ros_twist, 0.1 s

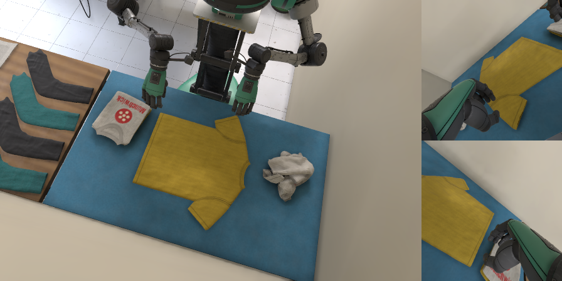R 499 -130 173, 0 1 -100, 100 1 0, 30, tips 15 25 124, 21 69 125, 4 72 125, -12 71 122, -28 73 109. L 416 158 162, 0 0 -100, -100 0 0, 25, tips 16 -30 122, 21 -68 124, 4 -73 124, -12 -74 122, -27 -76 109. Base. Camera 931 115 1031, -36 -2 -93, -28 96 9

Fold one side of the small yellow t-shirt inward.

right_twist: {linear: {x: 0.005, y: 0.029, z: -0.109}, angular: {x: 0.00, y: 0.00, z: 0.00}}
right_gripper: {position: 0.026}
right_thumb: {thumb_x: 0.002, thumb_y: 0.079, thumb_z: -0.016}
right_index: {index_x: 0.000, index_y: -0.041, index_z: -0.014}
right_middle: {middle_x: 0.000, middle_y: -0.008, middle_z: -0.010}
right_ring: {ring_x: 0.000, ring_y: 0.000, ring_z: 0.000}
right_little: {little_x: 0.000, little_y: 0.000, little_z: 0.000}
left_twist: {linear: {x: -0.016, y: -0.008, z: -0.103}, angular: {x: 0.00, y: 0.00, z: 0.00}}
left_gripper: {position: 0.037}
left_thumb: {thumb_x: 0.000, thumb_y: 0.000, thumb_z: 0.000}
left_index: {index_x: 0.000, index_y: 0.000, index_z: 0.000}
left_middle: {middle_x: 0.000, middle_y: 0.000, middle_z: 0.000}
left_ring: {ring_x: 0.000, ring_y: 0.000, ring_z: 0.000}
left_little: {little_x: 0.000, little_y: 0.000, little_z: 0.000}
cmd_vel: {linear: {x: 0.000, y: 0.000}, angular: {z: 0.00}}
